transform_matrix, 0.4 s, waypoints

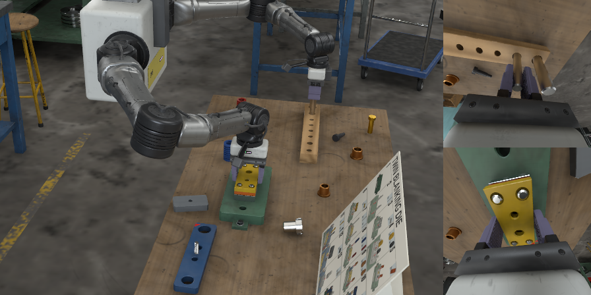R 411 -301 70, 0 0 -100, -100 0 0, 58. L 571 193 105, 0 0 -100, 0 100 0, 18. Base. Camera 547 -1825 1003, -12 87 -49, 99 15 3
right matrix: -0.001 -1.000 0.001 0.411 -1.000 0.001 0.003 -0.301 -0.003 -0.001 -1.000 0.070; gripper: 0.058
left matrix: -1.000 0.001 -0.002 0.571 0.001 1.000 0.004 0.193 0.002 0.004 -1.000 0.105; gripper: 0.018
base: 0.000 0.000 0.000

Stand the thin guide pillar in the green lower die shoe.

right matrix: -0.001 -1.000 -0.003 0.411 -1.000 0.001 0.003 -0.301 -0.003 0.003 -1.000 0.077; gripper: 0.071
left matrix: -1.000 0.000 -0.001 0.571 0.000 1.000 0.004 0.193 0.001 0.004 -1.000 0.122; gripper: 0.000
